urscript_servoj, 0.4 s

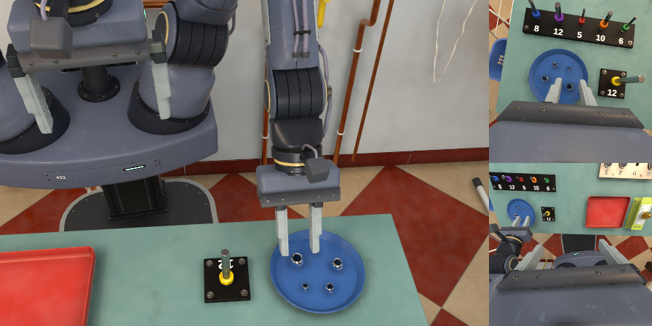R joints -51 44 -12 42 -7 108 40, 438 81 331, 0 0 -100, 0 -100 0, 110. L joints 9 13 -6 120 -27 15 0, 465 305 58, 49 -3 -87, -7 -100 0, 34. Torso joints 420. Camera 842 151 668, -67 13 -74, 19 98 0
servoj([-0.8882, 0.7738, -0.2050, 0.7348, -0.1236, 1.8771, 0.7010]) # right
rq_move(0) # right
servoj([0.1636, 0.2272, -0.0968, 2.1005, -0.4662, 0.2589, -0.0001]) # left
rq_move(176) # left
set_torso([0.420])

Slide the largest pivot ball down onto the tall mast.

servoj([0.1635, 0.2356, -0.1041, 2.1073, -0.4694, 0.2352, 0.0060]) # left
